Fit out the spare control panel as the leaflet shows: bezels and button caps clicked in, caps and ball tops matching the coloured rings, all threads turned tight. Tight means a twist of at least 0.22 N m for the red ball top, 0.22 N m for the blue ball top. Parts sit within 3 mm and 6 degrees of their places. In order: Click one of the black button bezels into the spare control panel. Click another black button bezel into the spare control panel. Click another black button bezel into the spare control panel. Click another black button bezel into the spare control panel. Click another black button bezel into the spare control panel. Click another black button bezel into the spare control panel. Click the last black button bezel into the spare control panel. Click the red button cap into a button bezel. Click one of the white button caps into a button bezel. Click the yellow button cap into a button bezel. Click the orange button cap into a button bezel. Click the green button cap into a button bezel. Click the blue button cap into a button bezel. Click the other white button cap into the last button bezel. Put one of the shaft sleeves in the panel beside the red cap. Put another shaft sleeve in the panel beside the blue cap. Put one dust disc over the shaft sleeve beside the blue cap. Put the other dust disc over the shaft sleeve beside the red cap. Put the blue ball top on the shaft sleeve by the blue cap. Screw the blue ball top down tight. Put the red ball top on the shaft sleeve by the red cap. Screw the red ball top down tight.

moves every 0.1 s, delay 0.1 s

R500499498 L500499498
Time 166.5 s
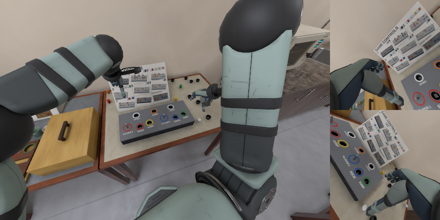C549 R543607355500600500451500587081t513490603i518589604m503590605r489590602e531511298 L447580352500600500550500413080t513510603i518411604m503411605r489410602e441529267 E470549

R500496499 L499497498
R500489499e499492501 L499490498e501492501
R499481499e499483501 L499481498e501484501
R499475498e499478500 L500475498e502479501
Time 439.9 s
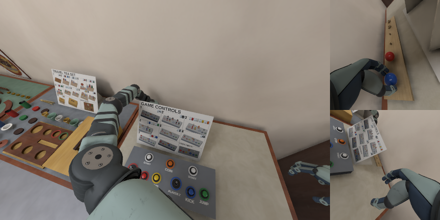C549 R601596262499600500478499597053t513506605i520572605m505572605r492534555e610558173 L478669397501600500404501473034t513485605i520438605m505439606r492466555e438593334 E536549

Lt500496500i500505500m500506500
Lt500501500i500505500m500501500
L499500499t500495499i500501500m500503499
Lt501487498i500503499m500505498r500500498
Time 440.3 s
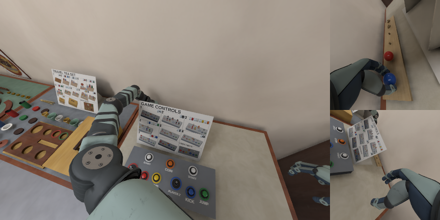C549 R601596262499600500478499597053t513506605i520572605m505572605r492534555e610558173 L478670397501600500404501473030t513485605i520442606m505441606r492466555e438593335 E536549

Lt501483496i499505498m500507497
Li499506498r500500497
L500499499t501484496i499508498m500509497
L500498499t501488498i499507499m500508498r500500498
L500491499r500500498
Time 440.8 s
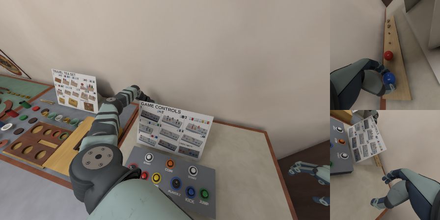C549 R601596262499600500478499597053t513506605i520572605m505572605r492534555e610558173 L478670398500600500404500473028t513482604i520441605m506441605r492466552e438593335 E536549

L500482499i499506499r500500498
L502466501t501486497r500500498
L503452504
L505446505r500500498e503478505
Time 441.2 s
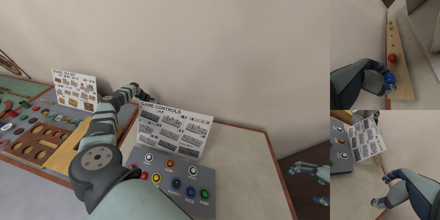C549 R601596262499600500477499597053t513506605i520572605m505572605r492534555e610558173 L479660398501600500404501473028t513483605i520442605m506442606r492466550e435587335 E536549

L506444506
L507444502t501485497r500499498
L506443499t501486497
L503445493
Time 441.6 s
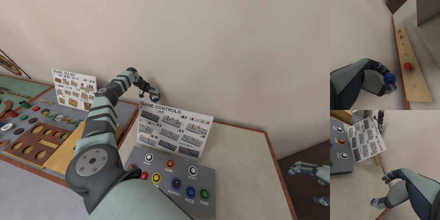C549 R601596262499600500478499597053t513506605i520572605m505572605r492534555e610558173 L481637400501600500404501473028t513483605i520442605m506442606r492465548e435576336 E536549

L502445487r499499499
L500446481e484475493
L499448477t501485497e481473490
L497452472t501484496i499507498m499509497e480475488
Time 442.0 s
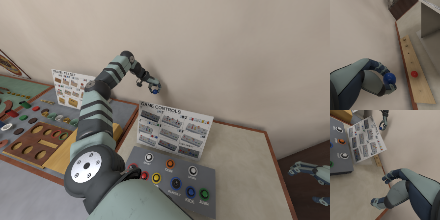C549 R601596262499600500478499597053t513506605i520572605m505572605r492534555e610558173 L482614395500600500404500473028t513483605i520442605m506442606r491464547e428566333 E536549

L497454468t501482495e479479486
L495459466t501481495i499508498m499510496e479482485
L494464466e481484485
L494473470e485490488
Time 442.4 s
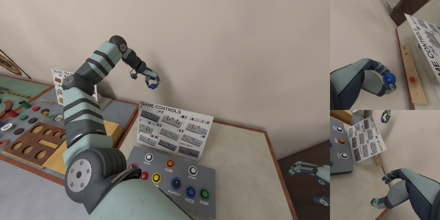C549 R601596262499600500478499597053t513506605i520572605m505572605r492534555e610558174 L480596382500600500404500473027t513482604i520442605m505442606r491464546e418558327 E536549

L496482477e489496491
L498492487e495498496
Lt500484496i499507498m500508497
Lt500487498i500506499m500507498
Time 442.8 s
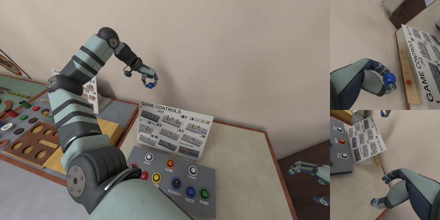C549 R601596262499600500478499597053t513506605i520572605m505572605r492534555e610558174 L479590374500600500404500473027t513482604i520442605m505442605r491464546e415557324 E536549

hold
Lt500487497
Li499505499 B494497495
B485491487
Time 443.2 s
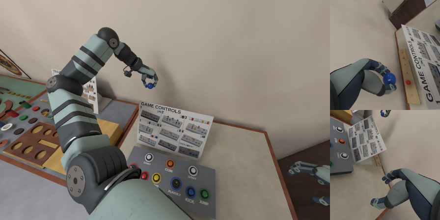C549 R601596262499600500478499597053t513506605i520572605m505572605r492534555e610558172 L479590374500600500404500473028t512483605i520442605m505442606r491464546e415557323 E536549

B474485478
B464479471
B454475464
B447471458
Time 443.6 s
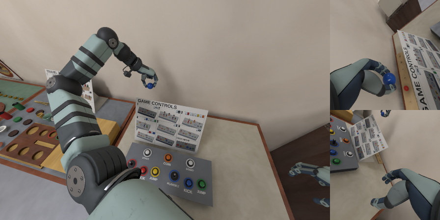C549 R601596261499600500478500597053t513506605i520572605m505572605r492534555e609558166 L478590373500600499404500473028t512483604i520442605m505442606r491464546e416557320 E536549

B444470454
B442469453
B443469454
B445470456
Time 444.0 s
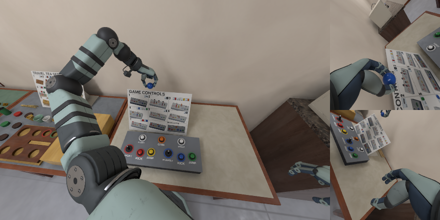C549 R601596262499600501477499597053t513506605i520572605m505572605r492534555e610558174 L478590374500600500404500473028t512483604i520442605m505442606r491464546e415557325 E536549

B450473459
B457477465
B466481472
B477487481
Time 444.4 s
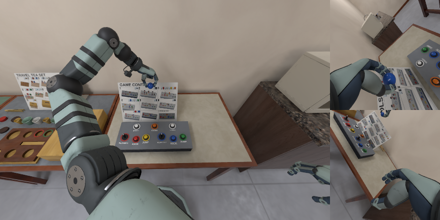C549 R601596263499600501478499597053t513506605i520572605m505572605r492534555e609558173 L479590375500600500404500473028t512483604i520442605m505442606r491464546e416557325 E536549

B488493490
hold
hold
hold
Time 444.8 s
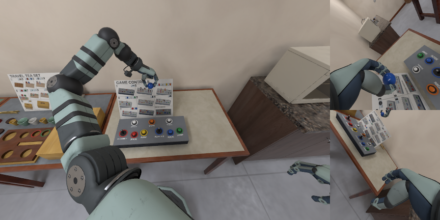C549 R601596263499600501478499597053t513506605i520572605m505572605r492534555e610558175 L479590375500600500404500473028t512483604i520442605m505442606r491464546e416557325 E536549

hold
Lt502486497
hold
hold
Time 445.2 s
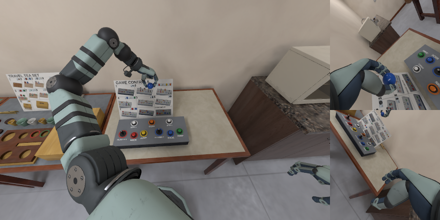C549 R601596262499600500478499597053t513506605i520572605m505572605r492534555e610558174 L479590374500600500404500473028t512483604i520442605m505442606r491464546e415557324 E536549

hold
L500500499500499500500
L501503494500496500500
L503507487500492500500
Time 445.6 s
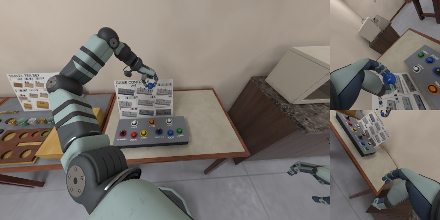C549 R601596262499600500478499597053t513506605i520572605m505572605r492534555e610558173 L479590374500600499404500472028t513483604i520442605m505442606r491464546e415557324 E536549

L505515481500487500500
L506521479501483500500
L506526479501482499500t501485497i499507498m501508497
L506527479500482499500t501483496i499508498m501509497
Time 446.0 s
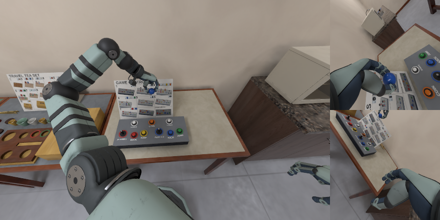C549 R601596262499600500478499597053t513506605i520572605m505572605r492534555e610558174 L481598367500600500412500453028t513483604i520442605m505442606r491464546e408565320 E536549

L506528479499481500500t501481496i499509498m500510497
L506528480500481500500i499508498
L506529481500481500500
L505528482500482499500
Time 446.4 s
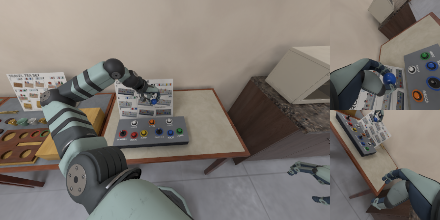C549 R601596262499600500478499597053t513506605i520572605m505572605r492534555e610558174 L484610358500600500428500431028t513482605i520442605m505442606r491464546e406568318 E536549

L505529482500482499500
L505530483500481500500
L505530484500481500500
L505530485500482500500
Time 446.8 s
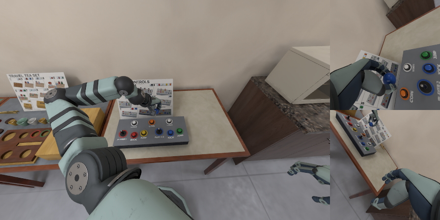C549 R601596262499600500478499597053t513506605i520572605m505572605r492534555e610558174 L486623352500600500449500414028t513482605i520442605m505442606r491464546e411566323 E536549

L504531486500482500500t501484496i499507498m500508497e535482522
L504531487500482500500t500487497i499506499m500507498e545477524
L503530489500482499500e553478523
L502529491500483499500e557482520
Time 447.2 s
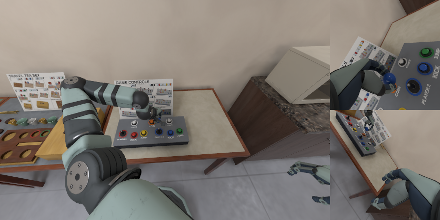C549 R601596262499600500478499597053t513506605i520572605m505572605r492534555e610558174 L488637346500600500474500404028t513483605i520442605m505442606r491464546e428559332 E536549

L501523495500486500500t501486497e550486514
L500517497500490500500e539490508
L499508499e521495503
L499502499500498500500
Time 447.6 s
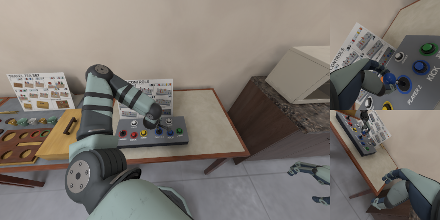C549 R601596262499600500478499597053t513506605i520572605m505572605r492534555e610558174 L488645345500600500491500400028t512483605i520442606m505442606r491464546e442554336 E536549

hold
hold
hold
hold
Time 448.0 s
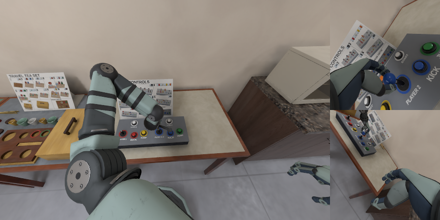C549 R601596262499600500478499597053t513506605i520572605m505572605r492534555e610558174 L488646345500600500492500400028t512483605i520442606m505442606r491464546e445554336 E536549

L499500500
L498500501
hold
hold
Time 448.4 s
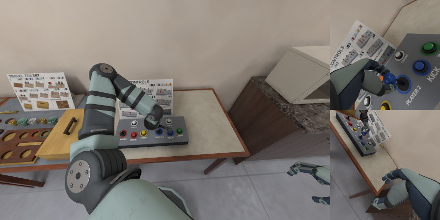C549 R601596262499600500478499597053t513506605i520572605m505572605r492534555e610558174 L488646345500600500492500400028t512483605i520442606m505442606r491464546e444554336 E536549

R499499499
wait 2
L500500498
L500502497e508495500
L499504498e509496500
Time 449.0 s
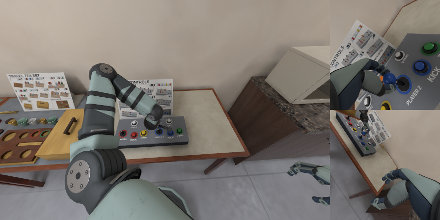C549 R601596262499600500478499597053t513506605i520572605m505572605r492534555e610558174 L488646345500600500492500400028t512483605i520442606m505442606r491464546e446553336 E536549

L499505499e505500501
L499506499e505501501
L499506499e504502501
L499499500t502484496i499507498m500508497e499501500
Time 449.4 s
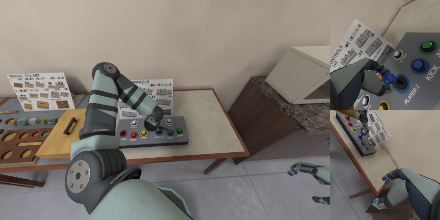C549 R601596262499600500478499597053t513506605i520572605m505572605r492534555e610558174 L488648345500600500492500400028t513483605i520443605m505442606r491464546e448553337 E536549

Le498501500
hold
hold
Lt502483496
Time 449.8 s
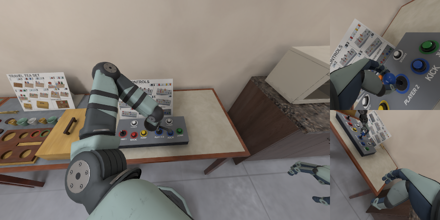C549 R601596262499600500478499597053t513506605i520572605m505572605r492534555e610558174 L488648345499600500492500400028t513483605i520443605m506442606r491464546e447553336 E536549

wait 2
L499500499500506499500t502482496m499508497
L498500499500514499500i499507498
L498500499500521499500
L498500499500524500500t501481495i499508498m500509497
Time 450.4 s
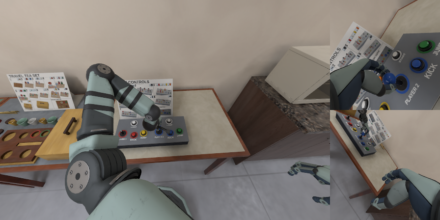C549 R601596262498600500478499597053t513506605i520572605m505572605r492534555e610558174 L488648344500600499479499402028t514483605i520442605m505442605r491464546e432557334 E536549

L498500499500526500500t500479494i499510497m500510496
L498500499500527500500t500477493i499511497m500511496
L499500499500531500500t499476493i498512497
L499500499500537500500t499477493m500512496
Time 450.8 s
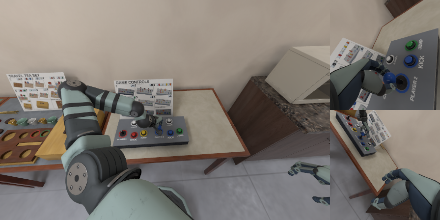C549 R601596262499600500478499597053t513506605i520572605m505572605r492534555e610558174 L488648344500600499444499417027t515482604i520442605m505442605r491464546e410569322 E536549

L499500499500543499500
L499500500500549499500
L499500500500553500500
L499500500500555500500
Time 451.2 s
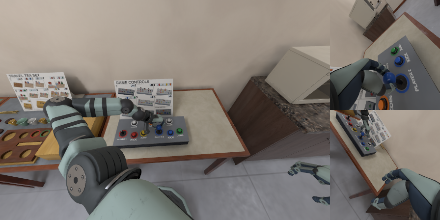C549 R601596262499600500478499597053t513506605i520572605m505572605r492534555e610558174 L489648344501600499405501468027t515482604i519442605m506442606r491464546e405573318 E536549

L499500500500557500500
L498500500500556501500t498477493e546469532
L498500500500556501500
L499500499499556501500
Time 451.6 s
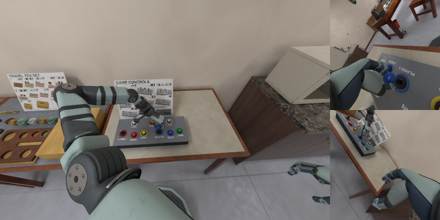C549 R601596262499600500478499597053t513506605i520572605m505572605r492534555e610558174 L488648344501600500411501547027t515481604i519441606m506442606r491464546e422562330 E536549

L499500500499556501500
L499500500500557501500e585469515
L500501499500556501500e594468503
L500501500500552501500
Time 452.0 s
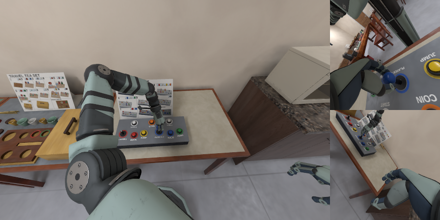C549 R601596262499600500478499597053t513506605i520572605m505572605r492534555e610558174 L488648344501600499473501596027t513481604i519441606m506441606r491464546e455549336 E536549

L499500500501548501500
L499500500501544501500
L499500500500540501500
L499500500500529501500
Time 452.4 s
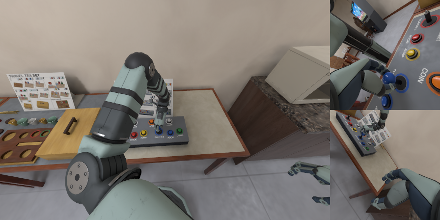C549 R601596262499600500478499597053t513506605i520572605m505572605r492534555e610558174 L487648345499600500539500592027t513481604i519442605m506441606r491464546e491543325 E536549

L499500500500514500500
L499500500
hold
Lt499479494i499512497
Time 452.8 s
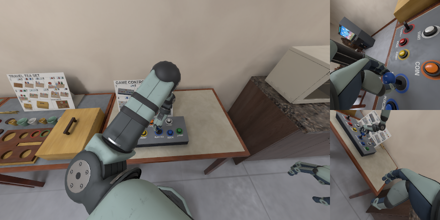C549 R601596262499600500478499597053t513506605i520572605m505572605r492534555e610558174 L487648345499600500555501583027t513481604i519442605m506441606r491464546e498545321 E536549

L499500500501498500500t499490498i500506499m500506498
L499500500501495500500t501500500i500499500m500501500e497502504
L499500500500489500500m500499500
L499500500500484500500t501500500i499499500e487505511
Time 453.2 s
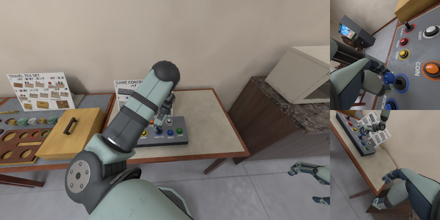C549 R601596262499600501478499597053t513506605i520572605m505572605r492534555e610558174 L487648345499600501551500586030t513483604i520440606m506440606r491464546e496545323 E536549

L499500499500472500500t500501500i499499500m500500499
L499500499500458500500t500502500m500499500
L499500500500448499500t500505500i500496500m500496500
L497500500500445499500t500504500i500496500m500496500
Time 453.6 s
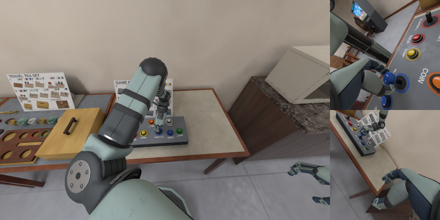C549 R601596262498600500478499597053t513506605i520572605m505572605r492534555e609558173 L487648344499600500505500600033t513484605i519439606m506439606r491464546e478544331 E536549

L498499499500445500500t500502500i500497500
L499499499500445500500t500499500i500499500r500501504
L500499499500445500500i500501500
L500499499500445500500r501501504
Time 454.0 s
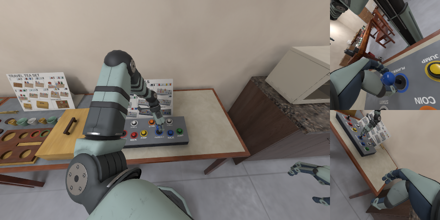C549 R601596262499600500478499597053t513506605i520572605m505572605r492534555e610558173 L488648344499600499432500573038t513486605i519435606m506435606r491465548e455541332 E536549

L499499499500444500500m499501500r501501505
L499499499500445499500i501500500
L499500499501446499500r500501504
L499500500501446500500
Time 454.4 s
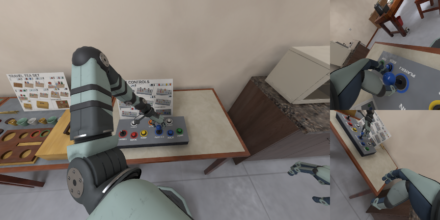C549 R601596262499600500477499597053t513506605i520572605m505572605r492534555e610558174 L488648344501600498400501500037t513486605i520436606m505436606r492466554e439538328 E536549

L499499500500446501500
L500499500500446500500
L500499500501453500500
L499500500501462500500
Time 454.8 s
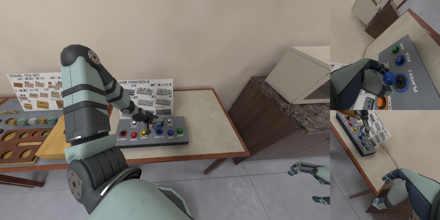C549 R601596262499600500478499597053t513506605i520572605m505572605r492534555e610558174 L488648344501600498429500430037t513486605i520436606m505436606r492467555e443536328 E536549

L499499500501469500500
L500499499500472500500
L500500499500472500500
L500500499500472500500
